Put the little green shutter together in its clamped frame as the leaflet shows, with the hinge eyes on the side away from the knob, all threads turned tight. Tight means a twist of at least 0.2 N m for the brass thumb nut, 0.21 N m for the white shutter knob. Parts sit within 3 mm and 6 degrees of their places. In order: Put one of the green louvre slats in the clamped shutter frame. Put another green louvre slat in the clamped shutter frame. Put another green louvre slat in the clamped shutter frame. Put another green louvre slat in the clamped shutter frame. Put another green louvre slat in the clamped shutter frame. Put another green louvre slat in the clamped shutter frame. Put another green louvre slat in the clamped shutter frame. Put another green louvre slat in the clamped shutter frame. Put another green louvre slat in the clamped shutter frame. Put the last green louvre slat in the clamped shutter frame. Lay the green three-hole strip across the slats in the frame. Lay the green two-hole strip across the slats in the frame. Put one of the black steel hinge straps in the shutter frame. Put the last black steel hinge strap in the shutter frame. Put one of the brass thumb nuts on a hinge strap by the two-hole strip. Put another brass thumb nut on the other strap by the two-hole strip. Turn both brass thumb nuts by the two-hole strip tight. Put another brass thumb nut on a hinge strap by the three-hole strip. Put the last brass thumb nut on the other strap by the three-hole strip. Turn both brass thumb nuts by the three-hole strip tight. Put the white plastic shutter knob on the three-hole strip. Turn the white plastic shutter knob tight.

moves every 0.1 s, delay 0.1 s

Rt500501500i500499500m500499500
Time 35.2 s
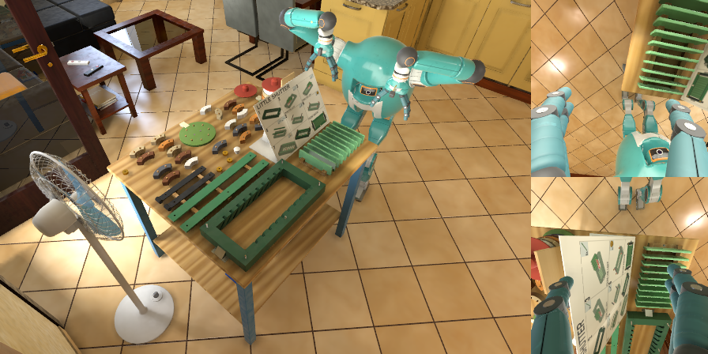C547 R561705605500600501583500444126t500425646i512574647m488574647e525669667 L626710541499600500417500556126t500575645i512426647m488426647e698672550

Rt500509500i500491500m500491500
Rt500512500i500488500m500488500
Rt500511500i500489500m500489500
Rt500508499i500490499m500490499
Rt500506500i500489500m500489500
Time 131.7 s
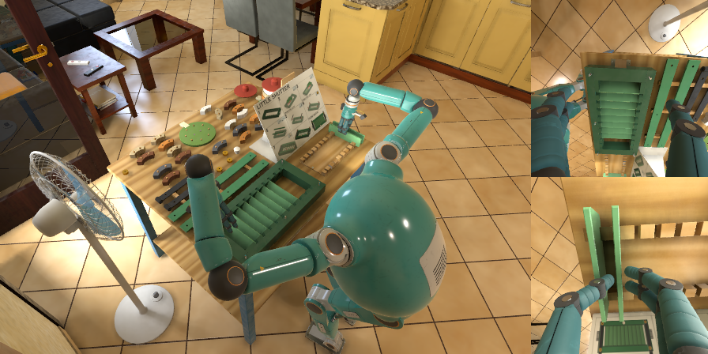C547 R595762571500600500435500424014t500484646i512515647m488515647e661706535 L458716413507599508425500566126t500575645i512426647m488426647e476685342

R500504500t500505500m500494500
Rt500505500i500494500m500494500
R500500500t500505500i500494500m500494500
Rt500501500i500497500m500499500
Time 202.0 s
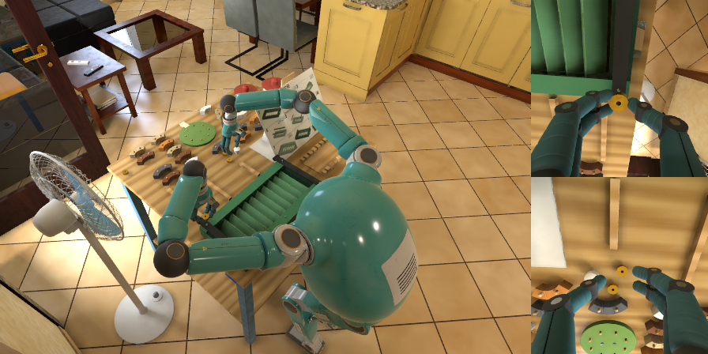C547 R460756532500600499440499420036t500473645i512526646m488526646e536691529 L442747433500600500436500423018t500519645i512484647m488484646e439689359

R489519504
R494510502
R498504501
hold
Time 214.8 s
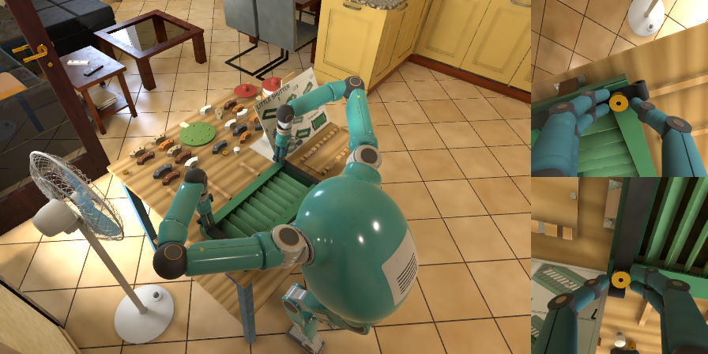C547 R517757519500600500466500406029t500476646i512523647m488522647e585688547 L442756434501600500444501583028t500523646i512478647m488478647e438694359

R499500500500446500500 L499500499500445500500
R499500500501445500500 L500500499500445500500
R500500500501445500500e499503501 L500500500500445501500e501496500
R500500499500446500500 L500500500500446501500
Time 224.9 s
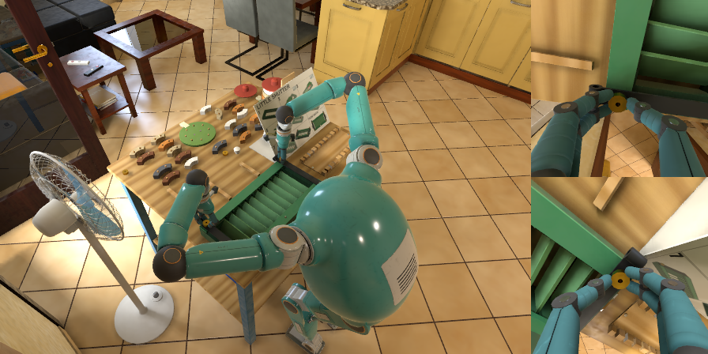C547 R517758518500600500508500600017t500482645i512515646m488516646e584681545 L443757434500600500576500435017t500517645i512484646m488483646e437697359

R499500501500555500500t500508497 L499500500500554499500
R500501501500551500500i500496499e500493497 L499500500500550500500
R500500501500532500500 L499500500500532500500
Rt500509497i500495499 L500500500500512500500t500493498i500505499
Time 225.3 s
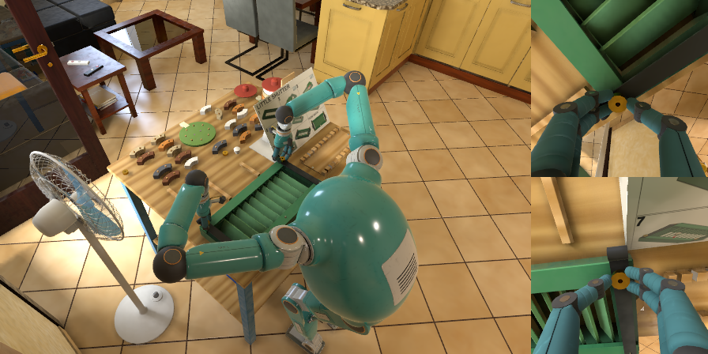C547 R516758519500600500574500567017t500482645i512516646m488516646e584680544 L442757433500600500511500401017t500517645i512484646m488483646e437697358

Ri500495498 Lt500495498i500504499m500506498
hold
Rt500506498i500496499m500496499 Lt500496498i500503499m500504498
Rt500502500i500499500m500499500 Lt500498500i500501500m500501500
R500500501500495500500t500499500i500501500m500501500 L500500500500495500500t500501500i500499500m500499500
R500500500500476500500t500498500i500502500m500502500 L500500501500476500500t500502500i500498500m500498500
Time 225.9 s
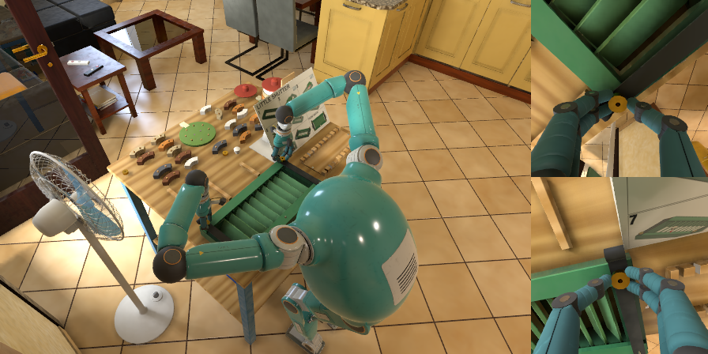C547 R516758519500600500577500564018t500481646i512516646m488517646e584679543 L442757433500600500507500400018t500518645i512483646m488483646e437697358

R500500500500456500500t500497500i500504500m500503500 L500500501500456500500t500503500i500496500m500497500
R501499500501446500500t500497500m500503500e502504502 L500499501500447500500t500503500m500497500
R501499500501445500500 L501499501500445500500
R501499499500445500500i500502500 L501499500499445501500m500498500e500497502
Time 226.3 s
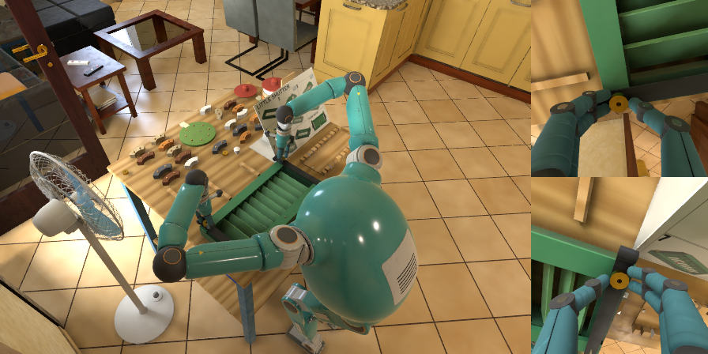C547 R517758519500600500522500597025t500478646i512519646m488520647e584681544 L443757434500600500566500425025t500521645i512480646m488479647e437697359

R501500500500445500500i500502500m500501500 L500500500499445501500t500501500i500499500
R501500501500445500500m500501500e501505502 L500500501500445501500t500501500
R500500500500445500500 L500500501500445500500
R500500500501445500500e500503501 L500499501500445500500i500499500e501496500
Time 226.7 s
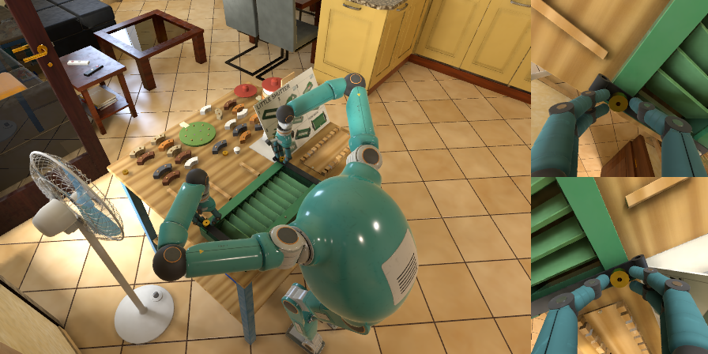C547 R517757519500600500444500583027t500477646i512521646m488522647e585683545 L443757434500600500600500497027t500523645i512479646m488478647e437696359

R501500501501445500500 L500500501500445501500
R500500501500445500500 L500500501500445501500
R500500501500445500500e500505502 L500500500500445500500
R500500501501445500500 L499500500500445500500
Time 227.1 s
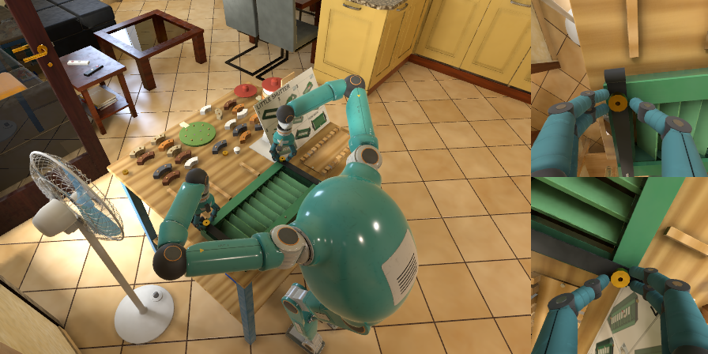C547 R517758519500600500401500515028t500477646i512521646m488522647e585686546 L443757434500600500570500572028t500523645i512478646m488478647e437696360

R500500500501445500500e499503501 L499500500500444501500
R500500500500445500500 L500500500500444501500
R499500500500445500500 L500500500500445501500e502494500
R499501501501445500500e499503501 L499500500500445500500
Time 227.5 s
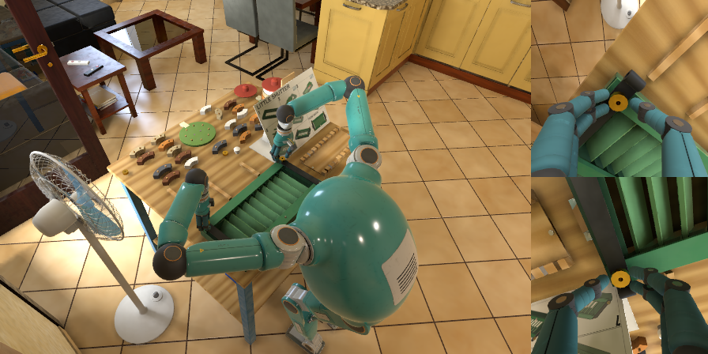C547 R517757519500600500422500437028t500477646i512521646m488522647e585687547 L442757434500600500494500600028t500523645i512478646m488478647e437695360

R499500501501445500500 L499499500500445500500
R500500500501444500500 L499500499500445500500
R500500500500444500500e499504501 L500501499500445500500
R499500500500445500500 L500500500500445500500
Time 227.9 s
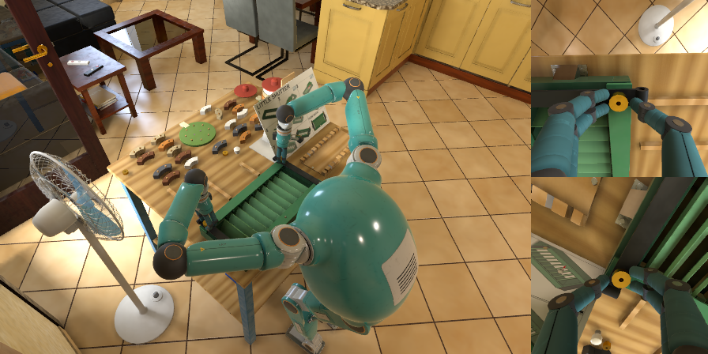C547 R517758519500600500494500400028t500477646i512521646m488522647e585689548 L442757434500600500423500563028t500523645i512478646m488478647e438694359

R499500500501445500500 L500499500499445500500
R499500499501445500500e499502501 L500500499499445500500
R500500499501445500500 L500501499500445501500
R500500499501445500500 L500501499500445501500e502495499
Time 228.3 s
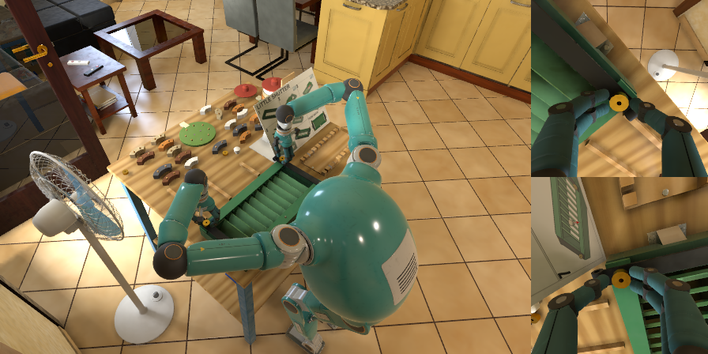C547 R516757519500600500569500428028t500477646i512521646m488522647e585691548 L442757434500600500401500486028t500523645i512478646m488478647e438693359

R500502500500445500500t500505500i500497501m500496500 L500501499500445500500t500496500i500503500m500504500
R500502500500445500500i500496501m500495500e500503501 L501501500500445500500t500495500i500504500m500505500
R499501499501449500500i500496500 L501502500500449500500i500504500m500505500
R500501499501472500500t500503499i500498499m500498499 L500501500500471500500t500499500i500500501m500501500
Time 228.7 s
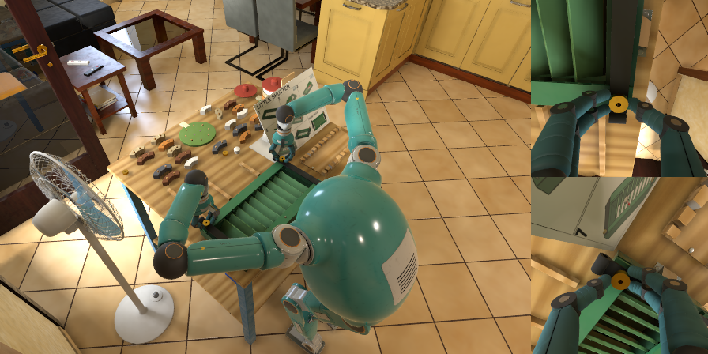C547 R516758519500600500600500501021t500481646i512519647m488519647e585693549 L442757434500600500443500418022t500520646i512480646m488481647e438692359

R500501500500499500500t500508497i500495498m500494498 L500500500500499500500t500494498i500503499m500504499
R500500501499526500500t500512495i500493497m500492497 L500500501500526500500t500487495i500508497m500509497
R500500501499545500500e499496498 L500500501500545500500t500484493i500512495m500512495
R500500501500553500500i500494498m500491497 L500500501500553500500i500509497m500510496
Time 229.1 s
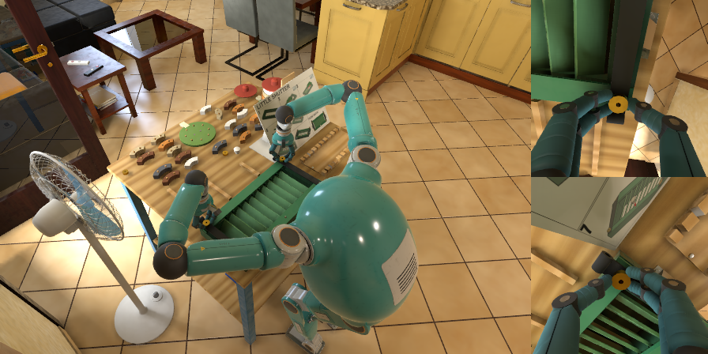C547 R516758519500600500600500490018t500483645i512517646m488518646e584693549 L442758434500600500435500424017t500518645i512483646m488484646e438692359

R501500500500554500500t500512496i500493498m500490497 L500499501500555499500t500485494i500509497m500510496
R501500500499555500500t500510496i500494498e501495498 L500499501500555499500t500485494m500511496e500499501
R501500500499555500500t500509496i500495498m500492497 L501499501500555500500i500510497
R500500500500554500500t500508497i500496499 L501499501501554500500
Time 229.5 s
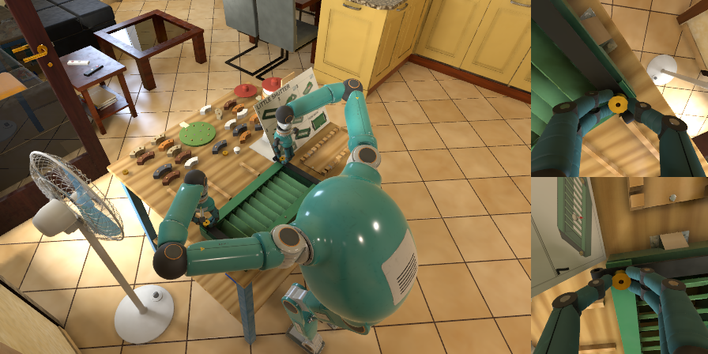C547 R516758519500600500561500421018t500483645i512516646m488518646e585691548 L442758434500600500400500496016t500517645i512484645m488484646e438693359

R500500500500554500500e501495499 L501500501500555499500
R500500500500555500500t500511496i500494498m500490497 L501500501500555499500i500509497m500510496
R500500500500555500500t500514494i500492497m500488496 L501499501500554500500t500486495i500508498m500509497
R500500500500555500500i500491497e501495498 L501499501500554500500e499499500
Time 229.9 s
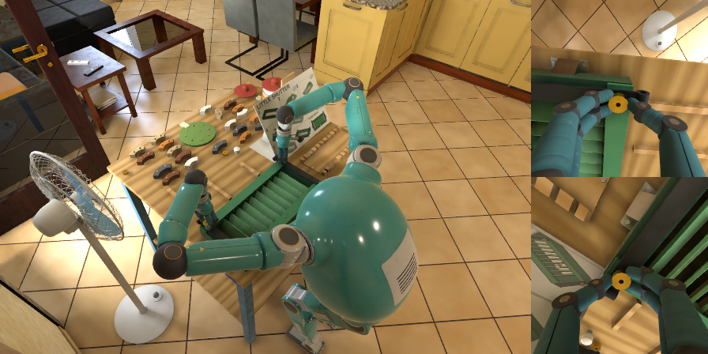C547 R517758519500600500484500401018t500483645i512517646m488518646e585689548 L442758434500600500429500570016t500517645i512484646m488485646e437694360

R500500500499555501500t500515494i500491497m500487496 L501500500500555500500t500487495
R500499500500554501500 L501500500500555499500t500488496m500509497
R499500500500554500500e499495498 L501500500500555499500t500490496i500507497m500508497
R499500500499555500500 L501500500500555499500t500491497i500506498m500507498
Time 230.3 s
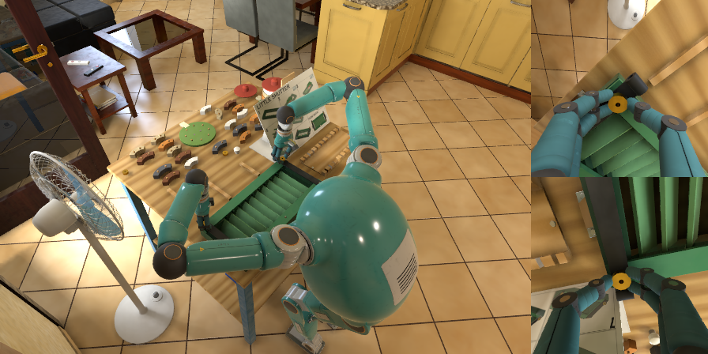C547 R517758519500600500418500443017t500483645i512516646m488518646e585688547 L442758434500600500502500600016t500517645i512483646m488484646e437695360

R499499500499555500500 L501500499500554500500t500492497i500505498m500506498e500500499
R499500501500555500500t500514495i500492498m500488496 L501500499500554500500t500493498i500504499
R499500501500555500500e499495498 L501500499500555499500
R499500501500555500500t500513495i500493498m500490496 L500500499500555499500m500505498
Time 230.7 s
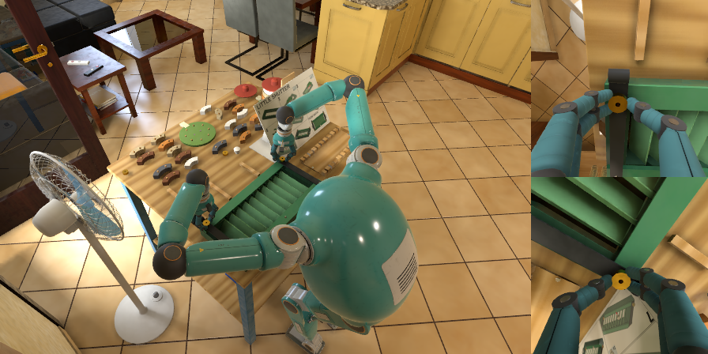C547 R517758519500600500402500522017t500483645i512516646m488517646e585686547 L443758434500600500574501567017t500517645i512483646m488484646e437695360

R499500501500555500500t500512495i500494498e499494497 L500500499500554499500t500494498i500504499e500500499
R499500501500554500500t500511496i500496498m500491497 L500500499500554500500
R499500501500554500500t500510496m500492497 L500500500500555500500t500495498i500503499m500504499
R499500501500555500500i500496499e500495498 L500500500500555499500
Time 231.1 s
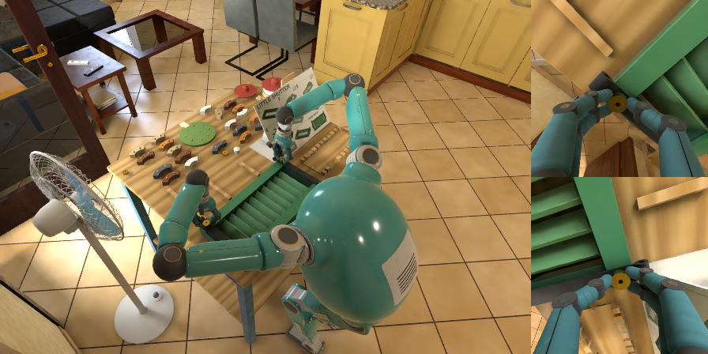C547 R517758518500600500449500586017t500483645i512516646m488517646e584684546 L443758434499600500600501491017t500517645i512483646m488484646e437696359

R499500501500555500500 L500500500500555499500
R499500501500555500500t500511496m500491497 L499500500500554499500e500500498
R500500502500555500500i500495498 L499500500500554499500t500496498i500503499
R500500502500555500500e500493497 L500500500500555500500i500502499m500503498
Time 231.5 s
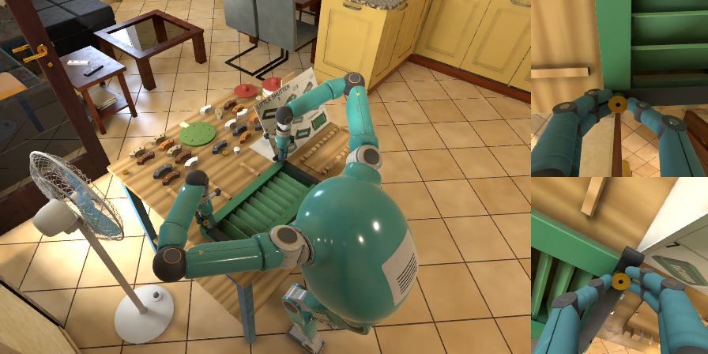C547 R516758518500600500528500596017t500482645i512516646m488518646e584682545 L443758433500600500562500421018t500518645i512482646m488484647e437697359

R500500501500551500500 L500500500500551500500m500503499
R500500501500532500500i500496499 L500500500500532499500t500494498i500503499
Lt500492497i500506499m500507498
L500500501500502500500t500490496i500507498m500508497
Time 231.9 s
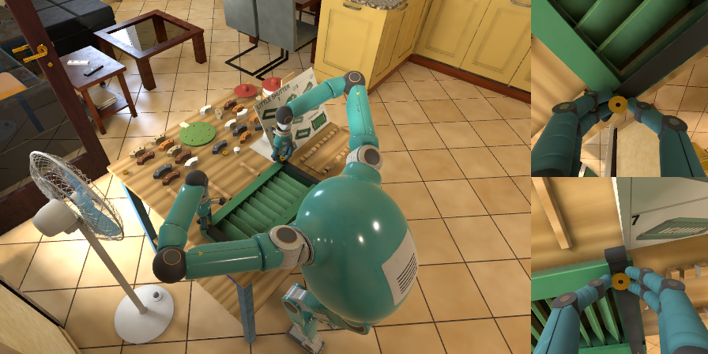C547 R516758519500600500577500564017t500482645i512516646m488518646e584680544 L442758433500600500508500400018t500518645i512482646m488484646e437698359

Lt500491497i500506499m500507498
Li500505499m500506498
Rt500508497i500497499m500494498 Lt500493498i500504499m500505499
Rt500503499i500499499m500498499 L501500500500499500500t500498499i500501499m500502499
R500500501500496500500t500499500i500501500m500501500 L501500500500495500500t500501500i500499500m500499500
R501499500500477500500t500498500i500502500m500502500 L501499500500478500500t500502500i500498500m500498500
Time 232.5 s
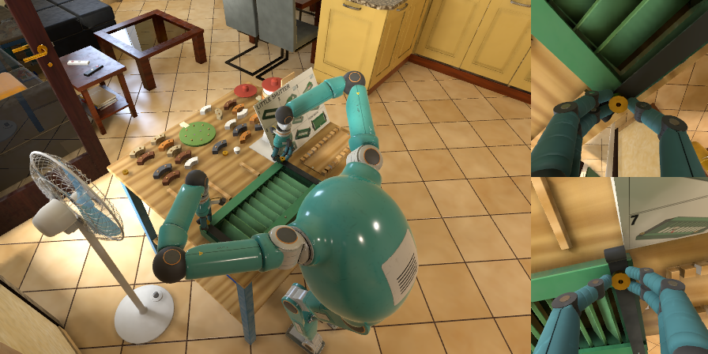C547 R516758519500600500577500564018t500482645i512516646m488518646e584680544 L442758434500600500508500400017t500518645i512483646m488484646e437698359

R501498500500458500500t500497500i500503500m500503500e502502501 L501498500500459500500t500503500i500497500m500497500e501495500
R502498500500449500500i500503500m500503500 L501498500500449501500i500497500
R501498500501447500500t500499500m500502500 L500497501500447501500m500498500
R501500500501447500500e501504502 L500499501500448500500m500499499
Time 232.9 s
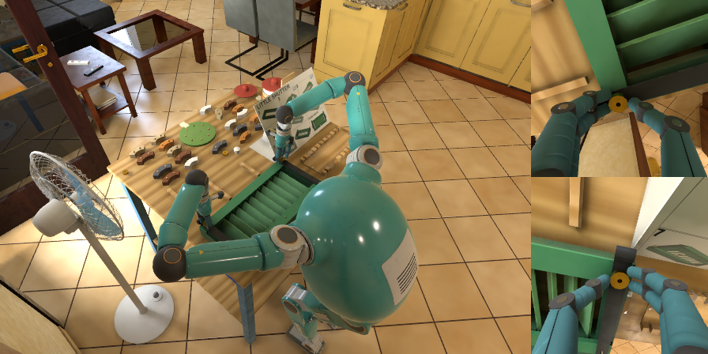C547 R517758519500600500535500594024t500479646i512519646m488521646e584681544 L443757434500600500556500417024t500521645i512480646m488480647e437697359

R500500500500447500500 L500500501500448500500
R500500500500447500500 L500500501500447501500t500501500i500499500m500499500
R501500500500447500500t500499500i500501500e501504502 L500500501500447501500e502495501
R501500500500447500500 L500500500500447500500t500501500m500498501
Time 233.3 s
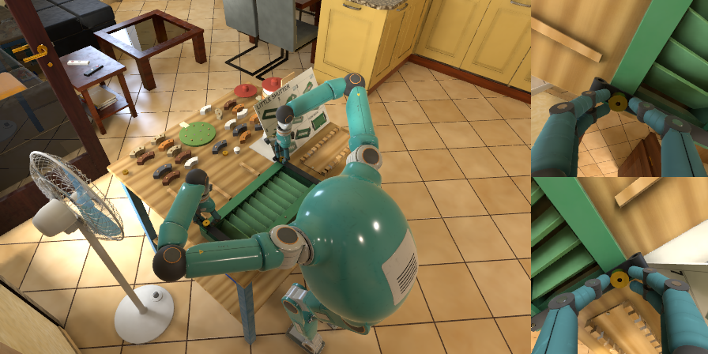C547 R517758519500600500457500590026t500478646i512520646m488522646e585684545 L443757434500600500598500482026t500522645i512479646m488479646e437697359

R500500500500448500500i500502500 L500499500500448500500t500501500
R500500501501448500500e500503501 L500500500500448500500
R500500501501447500500 L499500501500447500500i500499500
R500500501500447500500 L499500501500447501500
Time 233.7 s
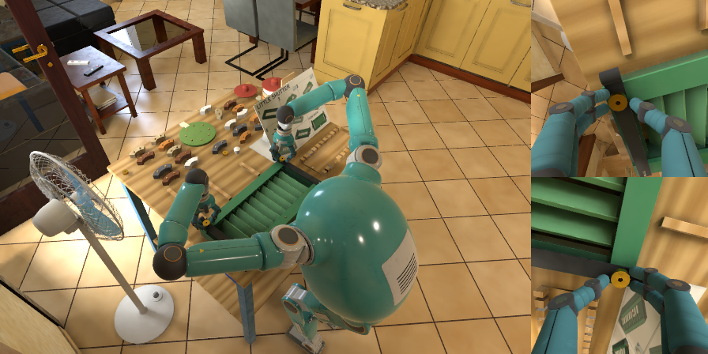C547 R517758519500600500406500533028t500477646i512522646m488522646e585685546 L443757434500600500583500557028t500523645i512478646m488478647e437695359

R500500501500447500500e500504502 L500500500499448501500e501496501
R500500501500447500500 L500500500500448500500
R500500500501447500500 L499500500500447500500
R500500500501447500500e499504501 L499501500500447500500
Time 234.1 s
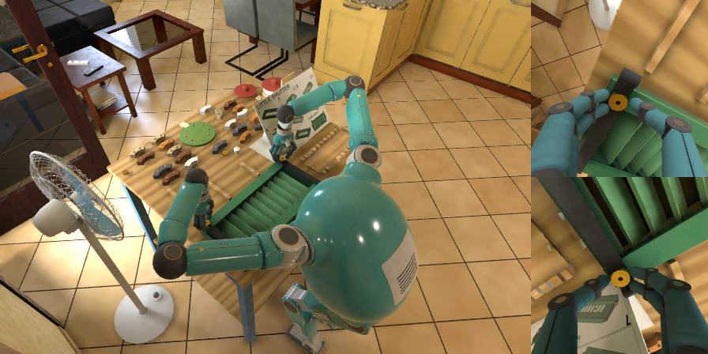C547 R517757519500600500410500456028t500477646i512522646m488522646e585687547 L442757434500600500518500598028t500523645i512478646m488478647e437694360

R499500500500447500500 L499500500500448500500
R499500501500448500500e499502501 L500500500500448501500e502496500
R500500501501448500500 L500500500499447501500
R500500500501447500500 L500500500500447500500
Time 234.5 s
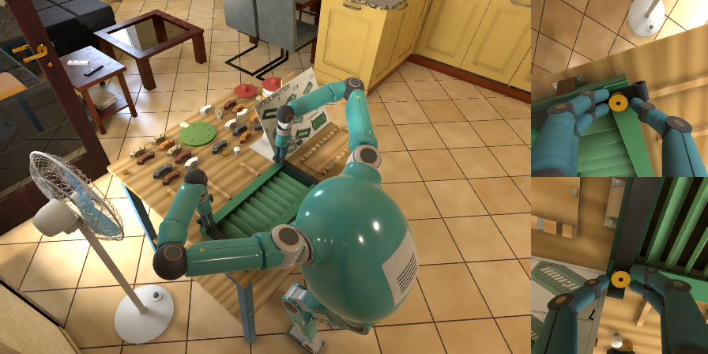C547 R517758519500600500468500405028t500477646i512522646m488522646e585689548 L442757434500600500443500582028t500523645i512478646m488478647e438694359

R499500500501447500500e499503501 L499500499500447500500
R499500500500447500500 L499500499500448500500
R499500499500447500500 L500500499500448500500
R500501499501447500500e498503501 L501501499500447500500e502497500
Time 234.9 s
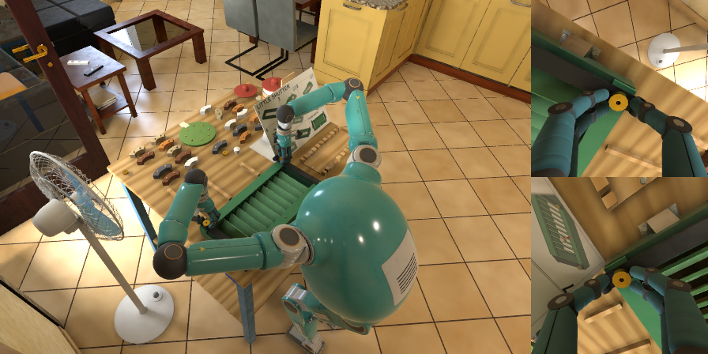C547 R516757519500600500546500411028t500477646i512522646m488522646e585691548 L442757434500600500401500517028t500523645i512478646m488478647e438693359

R499501499501447500500t500504500i500497500m500496500 L500501499499447500500t500496500i500503500m500505500
R500502499500447500500t500505500i500496500 L500501499499448500500i500504500
R500502500500452500500m500496500e500503501 L500502500500452501500t500496500m500505500
R500501500500473500500i500496500m500497500 L501501500500473501500t500499500i500501500m500501500
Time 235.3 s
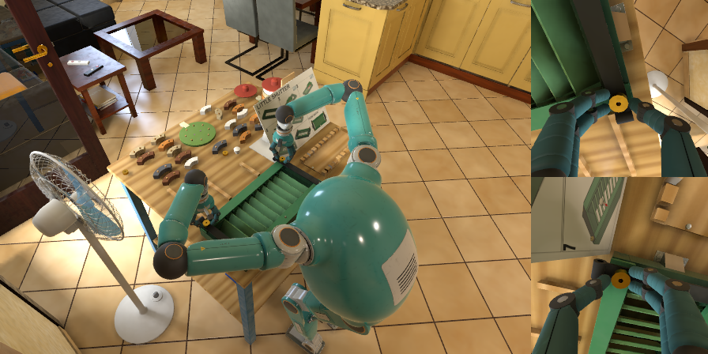C547 R516758519500600500595500470023t500480646i512520646m488519646e584693549 L442757434500600500418500442023t500520645i512480646m488481647e438693359

R500500500500499500500t500509497i500495499m500494498 L501500500500499500500t500491497i500506498m500508497
R500500500500526500500t500517492i500490496m500487495 L500500500500526499500t500482492i500513495m500514494
R500500500500545500500t500519491i500488495m500485494 L499500501500545499500t500486494i500509497m500511496
R500500500500554500500t500512495i500494498m500489496e501495498 L500499501500553500500t500490497i500504499m500508498e499500500
